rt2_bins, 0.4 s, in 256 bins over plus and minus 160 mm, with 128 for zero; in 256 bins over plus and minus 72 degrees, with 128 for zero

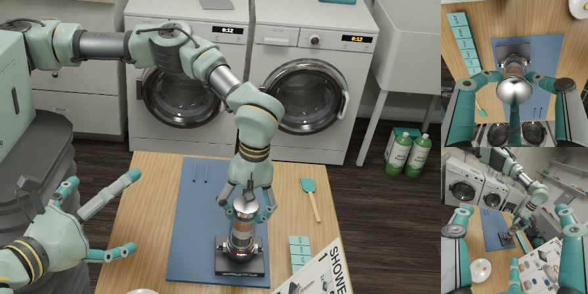R 385 -226 344, 43 90 -12, 90 -43 1, 142, tips 0 -82 147, 71 41 147, -71 41 147. L 601 -2 159, -1 0 -100, -86 -51 1, 51, tips 0 33 146, 29 -17 146, -30 -16 147. Camera 582 -800 899, -5 81 -59, 99 11 7

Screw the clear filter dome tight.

0 128 128 128 128 128 128 0 128 128 128 128 128 128 128 128 128 128 128 128 128 128 128 138 128 151 135 153 114 138 101 112 139
